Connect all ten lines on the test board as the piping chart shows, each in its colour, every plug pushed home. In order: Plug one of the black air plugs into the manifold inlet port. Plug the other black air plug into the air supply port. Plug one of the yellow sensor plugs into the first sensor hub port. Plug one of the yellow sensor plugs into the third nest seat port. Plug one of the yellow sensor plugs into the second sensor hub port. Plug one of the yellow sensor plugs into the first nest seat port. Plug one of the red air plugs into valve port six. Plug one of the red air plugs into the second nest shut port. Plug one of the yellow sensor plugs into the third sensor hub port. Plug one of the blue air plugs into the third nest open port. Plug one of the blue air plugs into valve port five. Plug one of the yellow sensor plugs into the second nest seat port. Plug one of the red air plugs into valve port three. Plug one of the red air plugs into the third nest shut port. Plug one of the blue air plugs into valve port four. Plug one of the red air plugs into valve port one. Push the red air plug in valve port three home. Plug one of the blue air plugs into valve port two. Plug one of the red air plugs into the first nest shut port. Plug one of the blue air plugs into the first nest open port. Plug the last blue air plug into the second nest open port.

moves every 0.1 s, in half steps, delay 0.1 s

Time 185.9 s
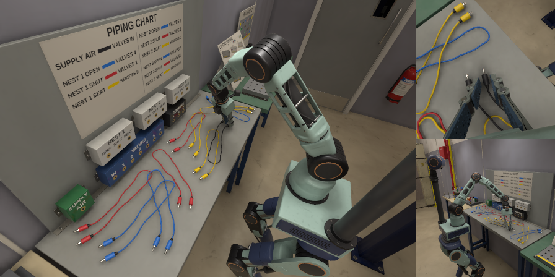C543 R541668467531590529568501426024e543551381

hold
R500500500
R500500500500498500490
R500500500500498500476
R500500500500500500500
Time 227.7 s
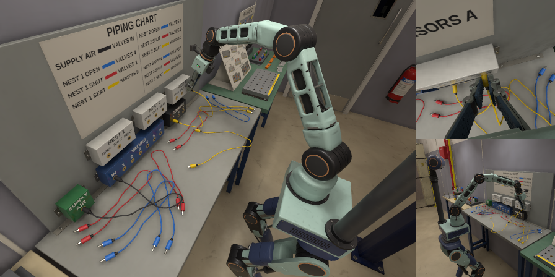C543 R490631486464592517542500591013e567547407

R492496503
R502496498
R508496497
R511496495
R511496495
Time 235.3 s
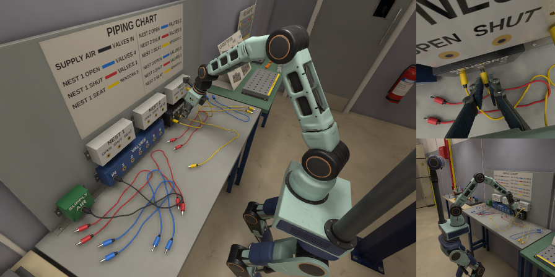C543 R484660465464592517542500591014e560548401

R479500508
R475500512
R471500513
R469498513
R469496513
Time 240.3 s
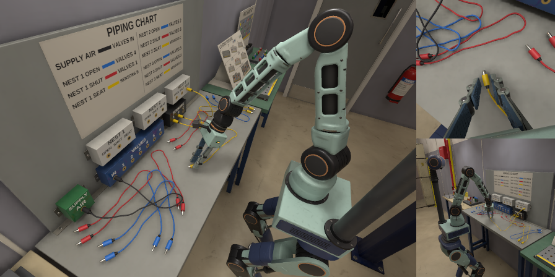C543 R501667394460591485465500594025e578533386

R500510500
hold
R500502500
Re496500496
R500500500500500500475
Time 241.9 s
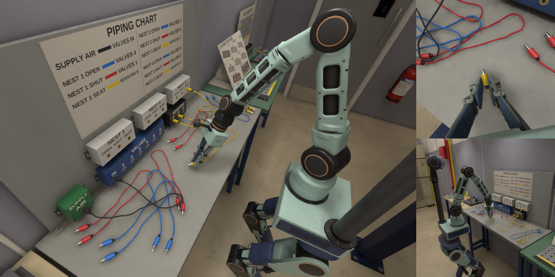C543 R502664395460590486465499594013e579532385

R481416492500512500500
R451424483500524500500
R426430477500534500500
R414436474500542502500
R410444473500546502500
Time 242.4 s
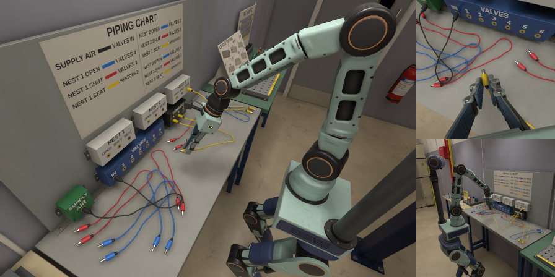C543 R491643391458591495485499599014e587527370

R408452473498548502500
R406460477498548502500
R404466479500546502500
R409474483502540502500
R421484491502532502500
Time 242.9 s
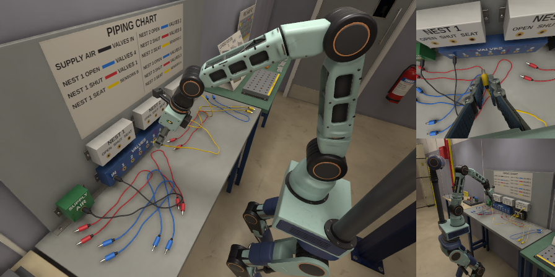C543 R465631385459590512528500596014e575530367

R438494498500522504500
R454502502500514502500
R468506503500506502500
R478508504
R488504503
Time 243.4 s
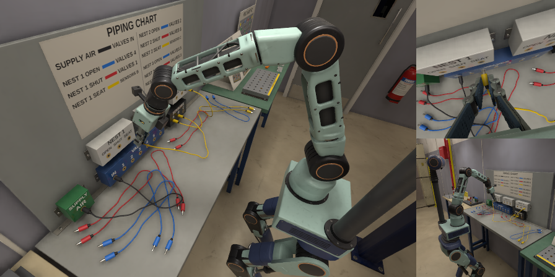C543 R451630384461590519542500591014e561535365

hold
hold
hold
hold
R496502504
R489502507498502498500
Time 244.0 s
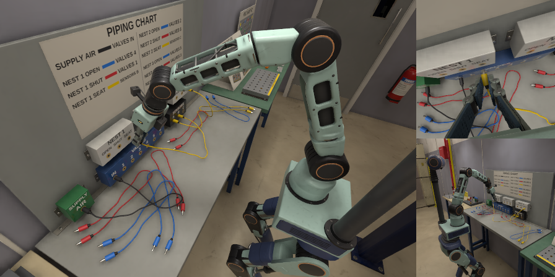C543 R450631385460590518542500591014e560536365

R489502509
R489500507500500500500
R489500505
R487500505
R485500507
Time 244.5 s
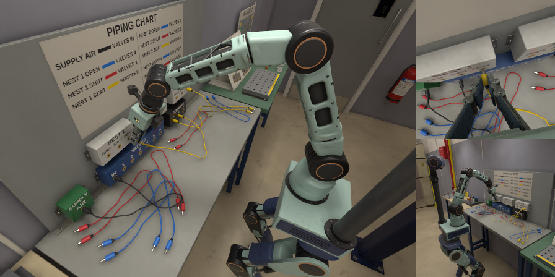C543 R448631386461590518542500591014e557538366

R483500508
R477500512
R475500512
R475500512
R479500510
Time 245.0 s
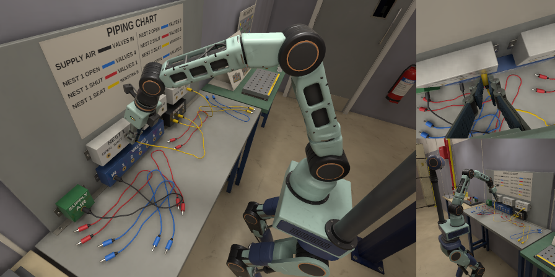C543 R445631387462591518542500591013e554540368

hold
R481500508
R489500505
R498500502
R504500498
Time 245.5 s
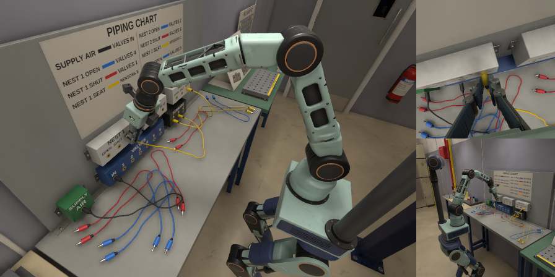C543 R445631388463591517542500591013e554540368

R506498499
R506498499
hold
hold
R506498499500500500511
hold
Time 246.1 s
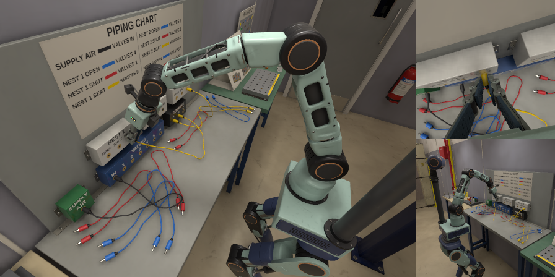C543 R445631388461590518542500591014e555539367

hold
hold
R504494498
R511478495
R527464490
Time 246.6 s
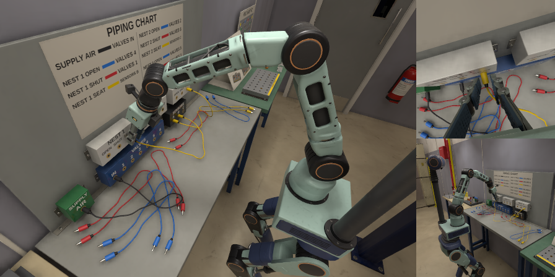C543 R446630387461590518542500591025e556538367

R549456487500496500500
R572458499500488500500
R586468522500476498500
R590486549498464498500
R586502572498456498500
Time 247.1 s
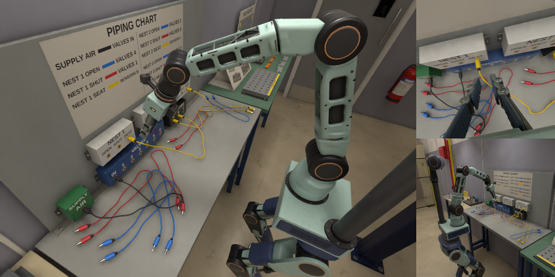C543 R461620387459590515533500594025e573530366

R574518589500452498500
R559534594500450498500
R545550599498448498500
R529562595500450500500
R514574588500456500500
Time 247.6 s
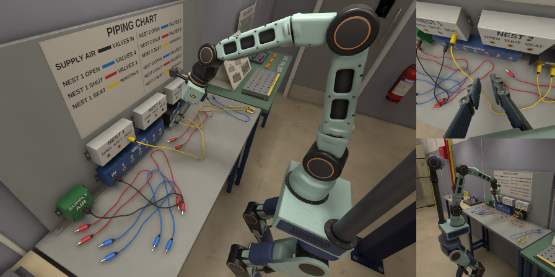C543 R480627410457590495489500599025e581529375

R499578572500464500500
R487576557502470500500
R478572544502478500500
R477562530502486500500
R480550522
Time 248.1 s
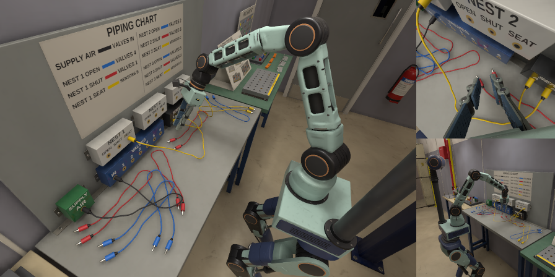C543 R479647429461590481457501590025e569541398

R485536515502498500500
R487524507
R491514505
hold
R500500500
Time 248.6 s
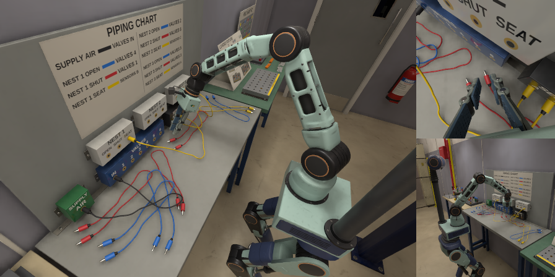C543 R475657433462591480454500589025e563548404

hold
hold
hold
R498518500500492500500
R498536500502484500500
R498544500500486500500
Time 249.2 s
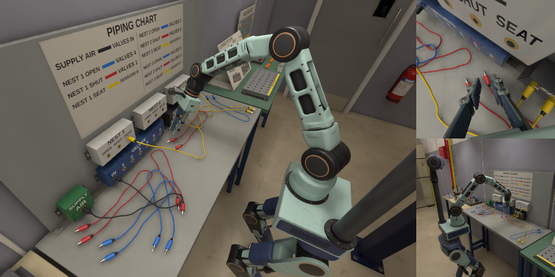C543 R475657433462590480453500588025e563549405

R498536500500492500500
R500532500
R500526500
R500516500
R500508500
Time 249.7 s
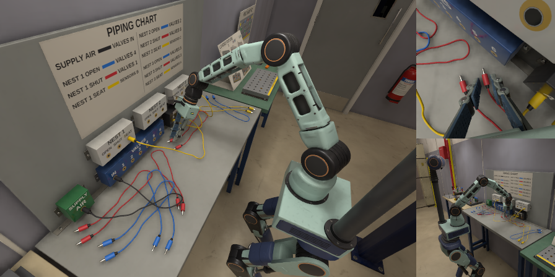C543 R475668433464591477445500584025e560554410

hold
R500502500
R500502500500500500475
hold
hold
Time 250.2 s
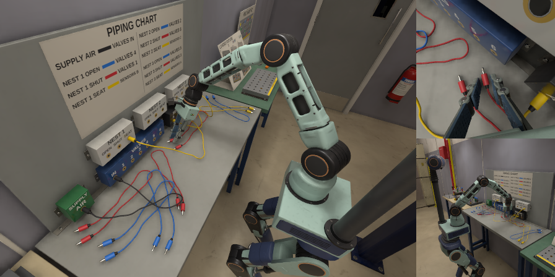C543 R475669433464591477446500584025e560555410

hold
hold
hold
hold
hold
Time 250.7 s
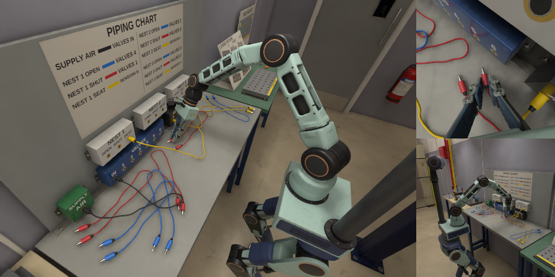C543 R475669433464591477446500584013e560555410

R502484500
R506464503
R510442503
R510432501500506500500
R509440491500522500500
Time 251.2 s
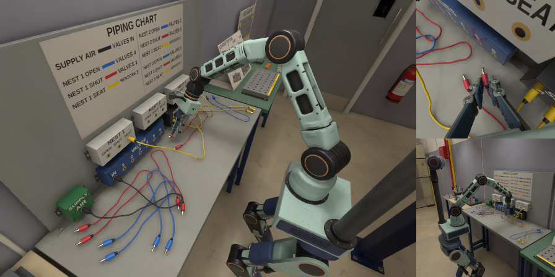C543 R476660434464591478446499584013e562551408

R508456481500540500500
R505464472500560500500
R503468468500574500500
R495488471500578500500
R484510480500574500500
